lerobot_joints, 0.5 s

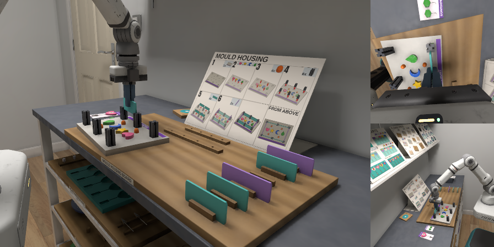R joints -44 34 96 0 51 125, 463 395 103, 0 0 -100, 99 16 0, 3. Torso joints 449. Camera 241 -497 305, 41 86 -29, 90 -43 2
{"j1.pos": -44.4, "j2.pos": 33.6, "j3.pos": 95.6, "j4.pos": 0.2, "j5.pos": 50.8, "j6.pos": 124.9, "grip.pos": 2, "t1.pos": 448.7}

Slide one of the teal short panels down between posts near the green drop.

{"j1.pos": -44.4, "j2.pos": 35.9, "j3.pos": 96.6, "j4.pos": 0.2, "j5.pos": 47.5, "j6.pos": 124.9, "grip.pos": 0, "t1.pos": 448.7}
